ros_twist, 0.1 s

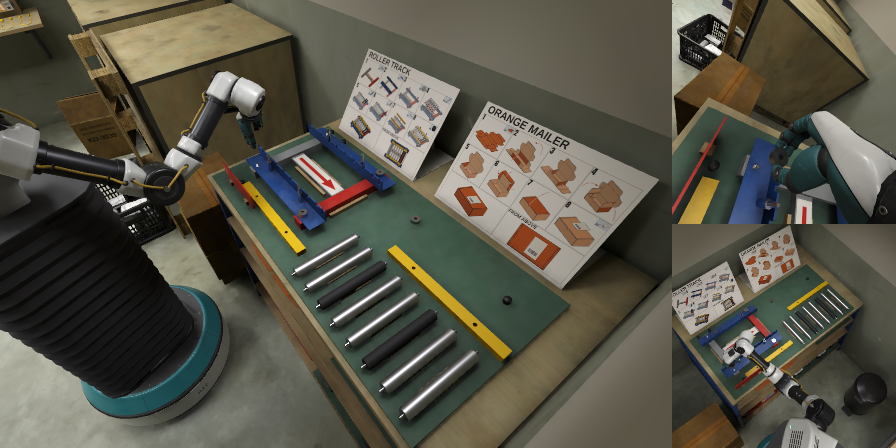R 568 -261 136, 1 0 -100, 50 86 0, 19, tips 15 30 124, 24 66 125, 6 63 125, -10 43 56, -22 42 51. Base. Camera -34 -1068 757, 53 43 -73, 58 -81 -6

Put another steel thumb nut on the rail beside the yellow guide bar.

twist: {linear: {x: -0.001, y: 0.000, z: -0.045}, angular: {x: 0.05, y: 0.02, z: 0.01}}
gripper: {position: 0.005}
thumb: {thumb_x: 0.000, thumb_y: 0.000, thumb_z: 0.000}
index: {index_x: 0.000, index_y: 0.000, index_z: 0.000}
middle: {middle_x: 0.000, middle_y: 0.000, middle_z: 0.000}
ring: {ring_x: 0.000, ring_y: 0.000, ring_z: 0.000}
little: {little_x: 0.000, little_y: 0.000, little_z: 0.000}
cmd_vel: {linear: {x: 0.000, y: 0.000}, angular: {z: 0.00}}
